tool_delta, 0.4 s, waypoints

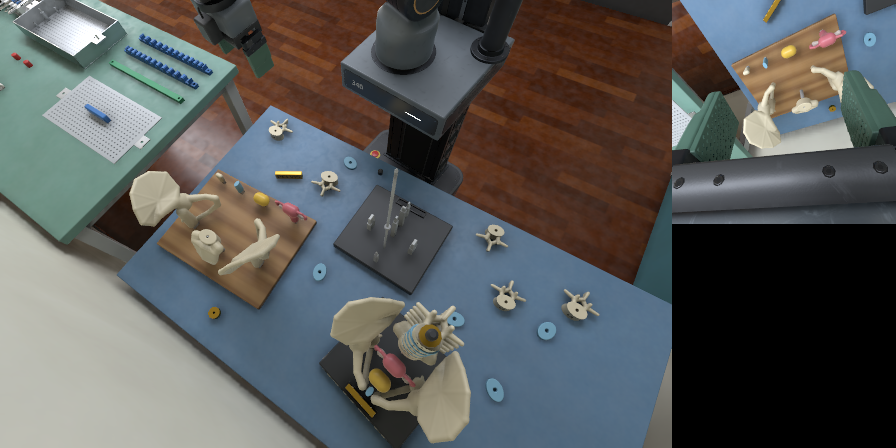R -194 420 526, 9 100 3, 70 -4 -71, 89. Base. Camera 868, -7 91 41, 100 7 0

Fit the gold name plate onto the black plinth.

R483483616489523528442
